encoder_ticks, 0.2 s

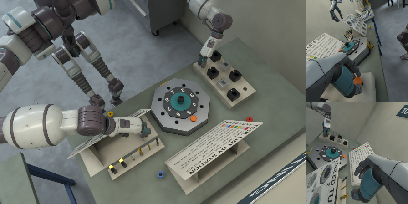R joints 135 55 -108 109 98 -47 3, 716 -157 291, 1 0 -100, 64 77 1, 46, tips 21 25 153, 34 91 155, 9 91 155. L joints 56 73 -34 94 110 -72 -68, 618 479 89, -1 -1 -100, -26 96 -1, 26, tips 21 -34 153, 34 -78 155, 9 -81 155. Torso joints 454. Base. Camera 1031 -276 1164, -37 28 -89, 71 70 -7
3589,2674,819,3290,3164,1508,2077,46,21,25,153,34,91,155,9,91,155,2680,2882,1663,3118,3296,1230,1279,26,21,-34,153,34,-78,155,9,-81,155,454,0,0,2048

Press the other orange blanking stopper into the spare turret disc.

3588,2674,819,3289,3165,1508,2077,46,21,24,153,34,92,155,9,91,155,2696,2887,1671,3144,3295,1217,1313,11,22,-40,152,34,-75,154,9,-78,154,454,0,0,2048
